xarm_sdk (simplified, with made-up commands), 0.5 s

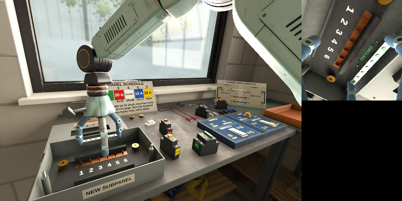R 450 225 67, -14 3 -99, 97 -17 -15, 119, tips 0 -66 147, 60 33 146, -60 34 146. Base. Camera 59 332 330, 76 -57 -30, -59 -81 5
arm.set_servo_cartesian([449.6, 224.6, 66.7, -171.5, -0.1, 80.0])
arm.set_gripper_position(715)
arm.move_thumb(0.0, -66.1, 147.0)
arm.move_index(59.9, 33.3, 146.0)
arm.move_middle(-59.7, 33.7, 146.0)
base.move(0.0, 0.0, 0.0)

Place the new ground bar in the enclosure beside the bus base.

arm.set_servo_cartesian([450.4, 224.4, 46.2, -171.7, -0.2, 80.0])
arm.set_gripper_position(628)
arm.move_index(22.8, 29.5, 145.0)
arm.move_middle(-22.7, 27.6, 144.5)
